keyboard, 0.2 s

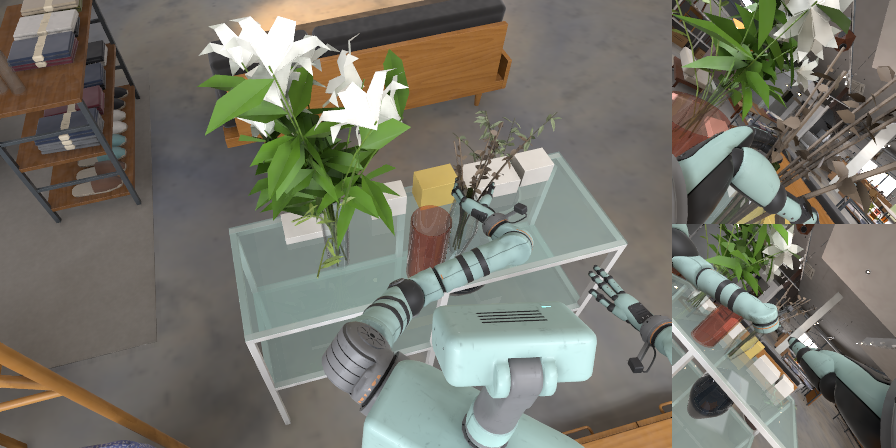R 527 1029 528, -15 88 45, -28 -47 83, 25, tips 47 87 62, 23 121 82, 4 128 86. L 291 980 866, 17 0 99, 99 0 -17, 68, tips 12 4 104, 18 -81 105, 4 -71 105. Camera 2037, -5 79 61, 100 6 0

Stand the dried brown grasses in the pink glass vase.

L> r6 x15
